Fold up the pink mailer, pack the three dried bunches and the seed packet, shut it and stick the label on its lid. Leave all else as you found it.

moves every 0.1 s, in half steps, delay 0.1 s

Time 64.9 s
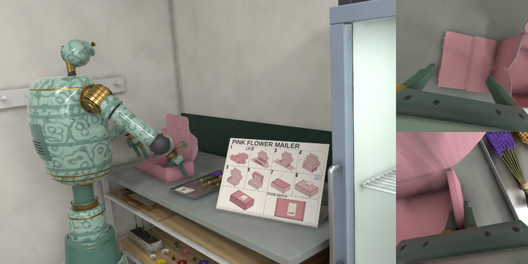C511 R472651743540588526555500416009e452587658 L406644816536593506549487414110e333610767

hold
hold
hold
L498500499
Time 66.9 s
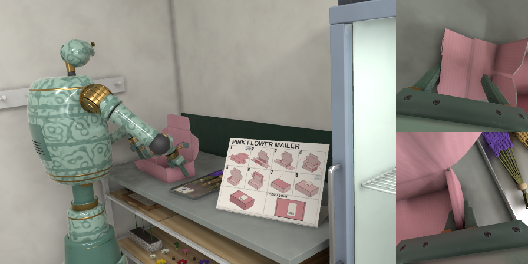C511 R473651742539588527554502416010e452587656 L413646816544590493544472415075e337609771

R492502509502498497500 L521506471490506494492
R492502509502498497500 L520514468493504496500
R496504507501500498500 L521514471497502498497
L519508474
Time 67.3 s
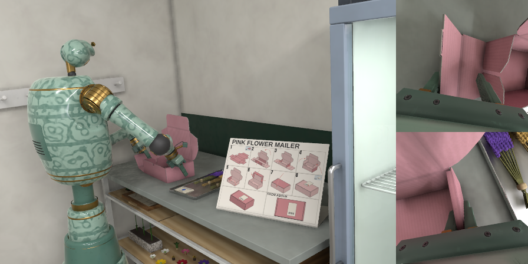C511 R472651743541588526554500416009e452587658 L417647810547587486540465416063e338609770

R497504505 L515496476
L509476487
L503456495
L510444488e522496488
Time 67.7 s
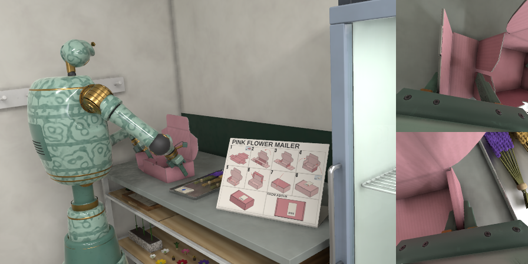C511 R472651743540588526554500416009e452587658 L420643806547587485540464416062e340609767

L519438474500500500508e530494479
L528438456e531492477
L535444446e520494491
L541456440e512496500
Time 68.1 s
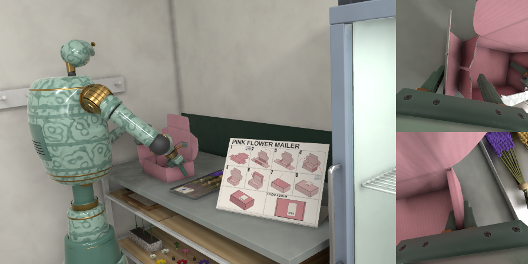C511 R472651743540588526554500416009e452588658 L425630798547587486540465416071e346607764

L541470440e509496504
L537482443e511496498
L532494449e507498500
L525506461e498500511
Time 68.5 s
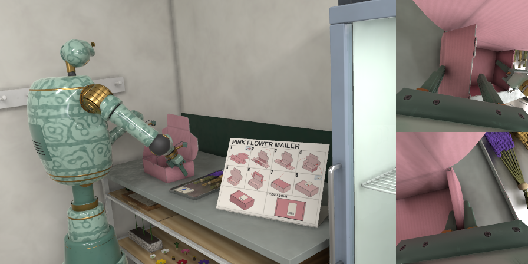C511 R472651743540588526554500416009e452588658 L433626787547587486540465416071e347607764

L517514473e495500508
L514518478
L509520487498502499493
L504516493
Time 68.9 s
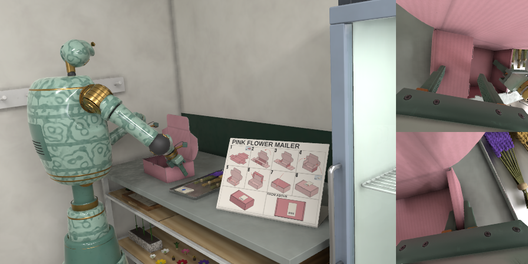C511 R472651743541588526554500416009e452588658 L436628782547587487540466415071e347607765

L501512498496500500471
L495512511
L488512523498500499472
L486512529
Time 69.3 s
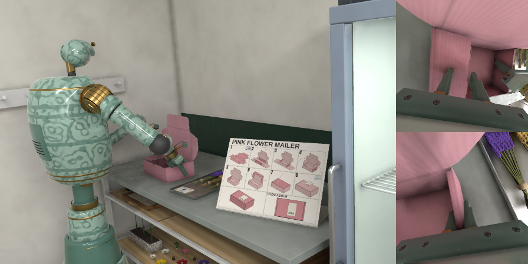C511 R472651743541588526554500416009e452588658 L435631784547587486540464415009e346607766

L486510529500500500500
L483500537502498501500
L481490545503498502507
L476492549502500501500
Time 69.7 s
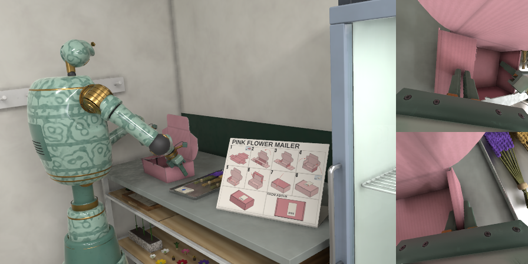C511 R472651743541588526554500416009e452588659 L432631790547587486541465416008e344607769

L470498554497502498522
L467510559492504495500
L466520561489504491526
L470526554484506488500
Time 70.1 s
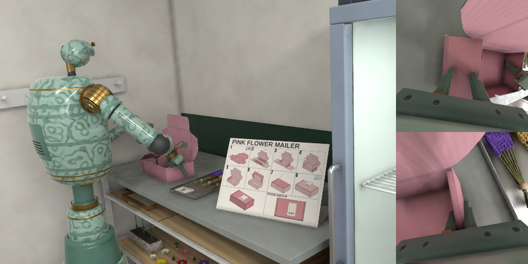C511 R472651743541588526554500416009e452588659 L425632803550585481537459417062e339607777

L477528543480510487510
L491526525478510486500
L502522508478508486490
L508512491483508489500
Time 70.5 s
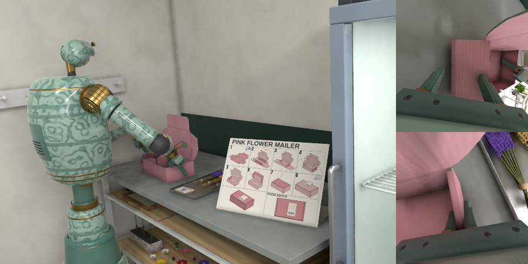C511 R472651743541588526554500416009e452588659 L422638809556574463526442423063e337606782

L514500478488506492489
L517494470e512504481
L519490467
L521490464505496503500
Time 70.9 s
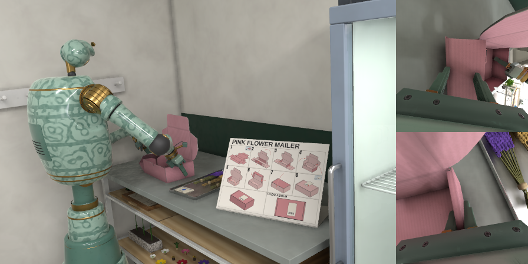C511 R472651743541588526554499416009e452588658 L425636805558570458522438425052e339606780

L523494460510496506500
L525502454512494510500
L526508452514494511503
L526518452511494512500
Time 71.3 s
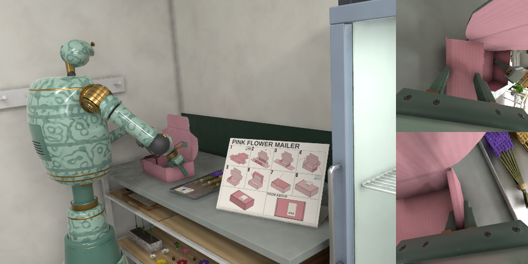C511 R472651743541588525554499416009e452588658 L429632799555578471530449419053e340607776

L525524454508494510500
L517530463500498507500
L508534477
hold
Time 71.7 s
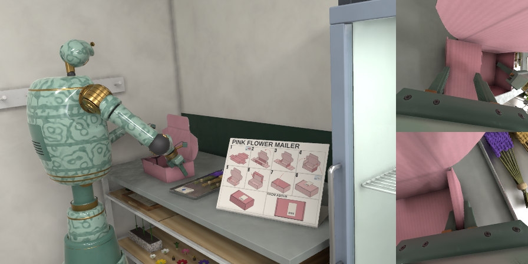C511 R472651743541588526554500416009e452588659 L432631794553582479534457417054e342607772

hold
hold
hold
L494520494493502503485
L489506502493502503467
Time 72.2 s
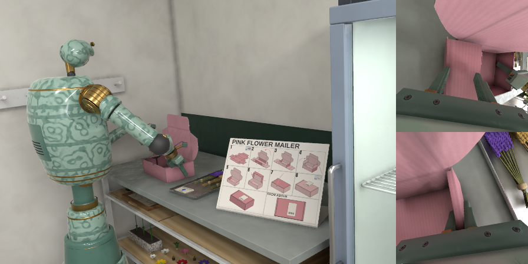C511 R472651743541588526554500416009e452588658 L431631794552582478534457416039e342607773

L487498506497498505500e501500498
L486492510503496507494
L485492516506496506500
L482494529507496504500
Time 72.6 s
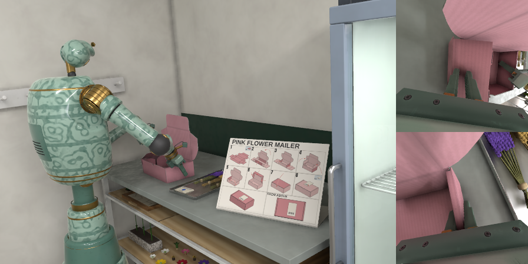C511 R472651743540588526555500416009e452588658 L428630797549585481537459416015e342607773

L476496537502500501500
L472502544495502497508
L470510547493502496500
L469516552493502496514
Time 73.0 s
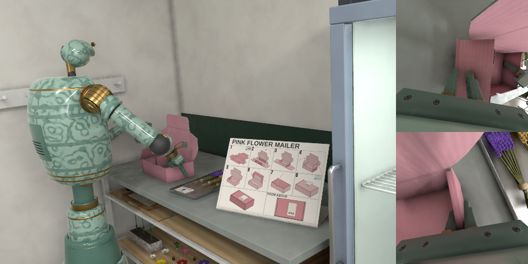C511 R472651743540588526555500416009e452588658 L422631806550584479536458417023e338607778

L471520548493504496500
L477518540493504496500
L486512522
L496504507498500499500
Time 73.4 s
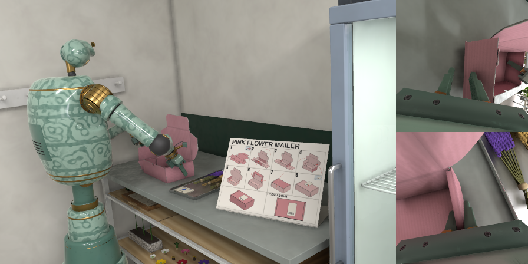C511 R472651743540588526554500416009e452588658 L417634814552581474533453418033e335606783

hold
hold
L509504489500498500517e509502487
L518508479498498499529e513504480
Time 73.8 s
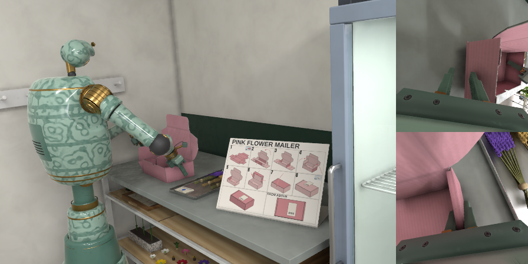C511 R472651743540588526554500416009e452588658 L418635813553581474533452419045e335606782

L518508476e511502483
L515508481495502497510e509502489
L511512490487506491500
L508518495480508487490
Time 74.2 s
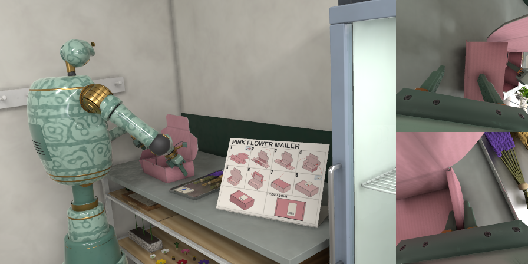C511 R472651743540588526554500416009e452588658 L421637809555577468530447421072e337606780

L511510490483508489500
L516500479489506491489
L518492471494502494500
L518492469
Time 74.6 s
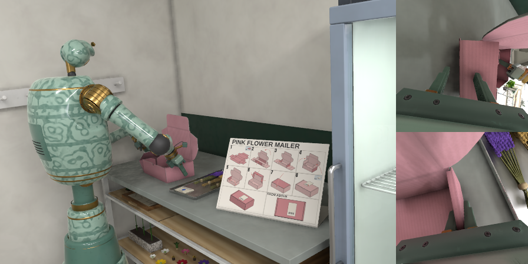C511 R472651743540588526554500416009e452588658 L424637806559570459522437425052e339606780

L519490467506496506500
L519490467512494510500
L519492467517494511500
L518496469517494511503
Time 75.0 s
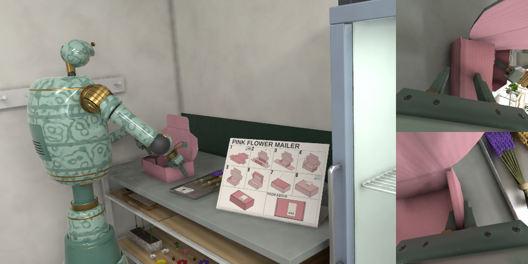C511 R472651743540588526554500416009e452588658 L428635799556576467529445422052e340607775

L519500470517494511503
L517502473515494510500e516500472
L511502483
hold
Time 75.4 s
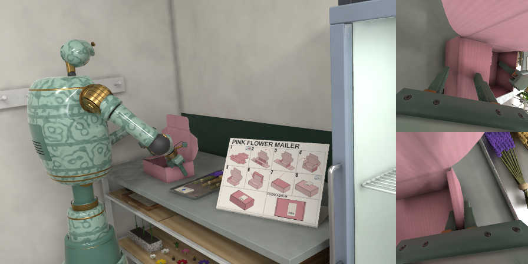C511 R472651743540588526554500416009e452588659 L432635793552582477535455418055e343607770

hold
hold
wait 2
L506518499513494509497
L508532498525490516500
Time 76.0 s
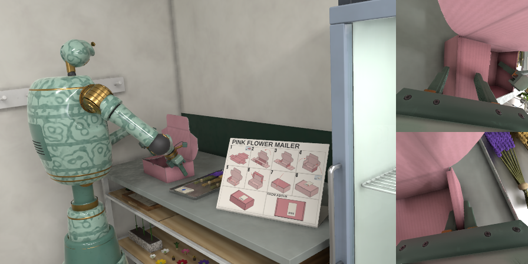C511 R472651743540588526554500416009e452588658 L432635793552582476535454418055e343607770

L509530501524490515500
L507522504519492512500
L507518507517492511500
L507520507517492511500
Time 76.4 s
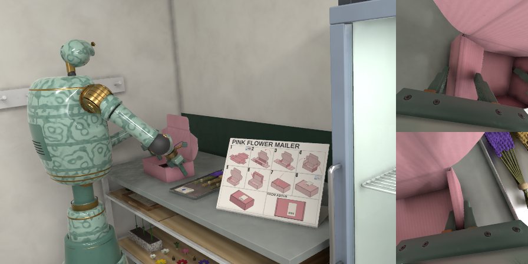C511 R472651743541588526554500416009e452588659 L433641793544590493545472415055e345607768

L508526510522490514490
L509536513527490517488
L510536511524490515500
L508530510517492511500
